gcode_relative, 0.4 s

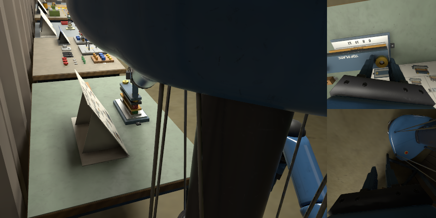R 293 -116 80, 11 5 -99, -97 24 -9, 26. L 611 563 152, -1 0 -100, -89 -46 1, 42. Base. Camera -506 -16 691, 84 32 -44, 38 -93 5

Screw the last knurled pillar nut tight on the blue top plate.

T2 G91 G1 X-0.6 Y0.6 Z-1.3 A0.0 B-0.2 C14.1 S42.2
